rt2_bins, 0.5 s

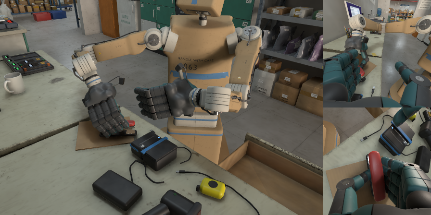R 548 -344 177, 33 48 -81, 94 -5 35, 21, tips 0 -25 178, 43 22 184, 14 22 184, -14 22 184, -43 22 184. L 518 -192 308, -58 -77 -26, -81 59 8, 109, tips 0 69 180, 43 -66 183, 14 -66 183, -14 -66 183, -43 -66 183. Camera 1321 -104 723, -86 -7 -51, -8 100 0

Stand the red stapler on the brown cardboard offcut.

0 129 102 135 128 128 128 245 128 128 128 128 128 128 128 128 128 128 128 128 128 128 128 128 128 128 128 128 128 76 128 128 128 128 128 128 128 128 128 128 128 128 128 128 128
